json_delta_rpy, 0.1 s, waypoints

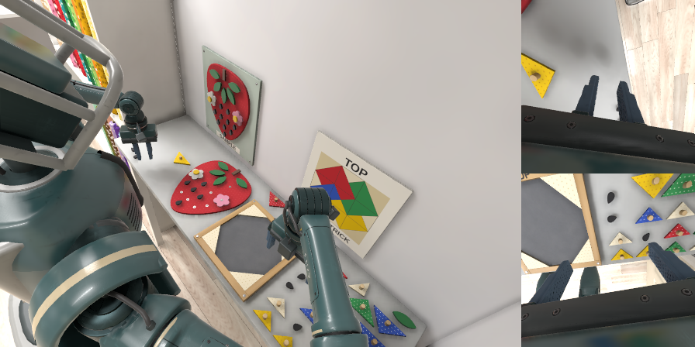R 369 -288 169, 1 0 -100, 8 -100 0, 110. L 295 362 66, -3 -5 -100, -89 46 1, 28. Base. Camera 79 -434 742, 52 49 -70, 75 -66 9

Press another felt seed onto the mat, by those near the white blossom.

{"right": {"position": {"x": 0.4, "y": 0.6, "z": -0.1}, "rotation": {"roll": 0.1, "pitch": 0.2, "yaw": -0.1}}, "left": {"position": {"x": -0.2, "y": 60.3, "z": -2.5}, "rotation": {"roll": 1.5, "pitch": -0.8, "yaw": 15.7}}, "base": {"forward": -0.5, "left": 0.1, "turn_left": 0.0}}
